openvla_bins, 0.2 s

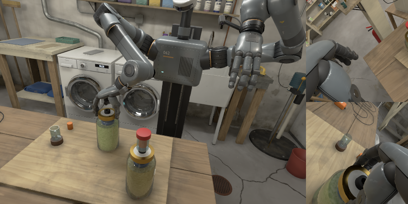R -185 48 702, -11 88 45, -96 -21 19, 65, tips 12 5 123, 27 86 125, 6 88 124, -14 42 56. L 245 -72 532, -10 88 46, 28 -42 87, 96, tips 17 13 122, 29 -106 123, 6 -107 125, -18 -107 121. Base. Camera 563, 9 -88 -46

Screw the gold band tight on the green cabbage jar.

127 129 129 125 144 137 134 128 128 128 128 128 128 128 128 128 128 128 128 128 128 128 128 128 128 255 128 128 128 128 128 128 128 128 128 128 128 128 128 128 128
